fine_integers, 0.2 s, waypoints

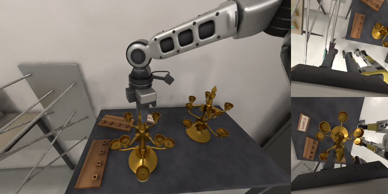R 403 -126 289, 0 0 -100, -100 -5 0, 27. L 336 297 370, 19 -7 -98, -34 -94 0, 38. Base. Head -21 33. Camera 123 -32 558, 78 -30 -54, -36 -93 0
40252,-12577,28930,-22706,21683,25,2718,33552,29734,36961,30462,-5351,3172,3815,0,0,0,-3673,5735

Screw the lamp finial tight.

40235,-12581,28949,-22672,21668,-101,3918,33537,29735,36965,30462,-5349,3174,3815,-4,-4,0,-3659,5735
